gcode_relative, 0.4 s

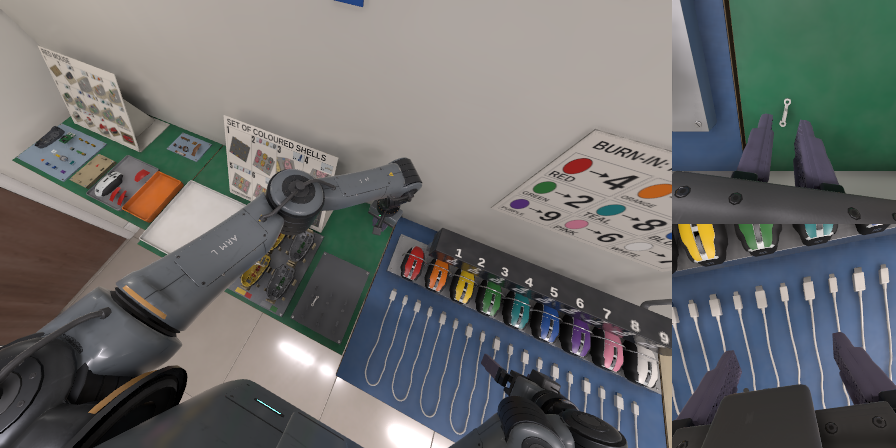R 296 -404 148, 34 0 -94, 0 -100 0, 94. L 578 19 58, -1 0 -100, 19 98 0, 24. Base. Head 25 66. Camera 214 25 796, 37 17 -91, 42 -91 0

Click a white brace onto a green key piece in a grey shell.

T2 G91 G1 X1.7 Y-2.3 Z-0.2 A0.0 B0.1 C0.4 S24.2
